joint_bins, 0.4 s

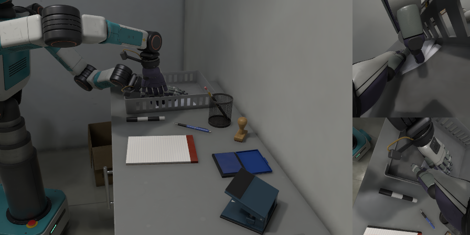R joints 116 10 -118 78 107 -68 -27, 582 -13 816, 6 -60 -80, 7 80 -60, 26, tips 56 104 74, 27 140 92, 4 150 97, -17 141 93, -40 120 81. L joints 33 24 -36 111 -12 -77 53, 612 141 725, 37 8 -93, -91 -20 -38, 26, tips 56 -104 74, 27 -141 91, 4 -150 97, -18 -141 93, -39 -121 80. Torso joints 252. Camera 840 -1096 1349, -13 87 -47, 99 15 1

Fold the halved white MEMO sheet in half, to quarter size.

128 128 128 128 128 128 128 70 128 128 128 128 128 128 129 128 127 128 128 128 128 128 128 136 137 116 128 133 126 140 72 128 128 128 128 128 128 128 128 128 128 128 128 128 128 128 129
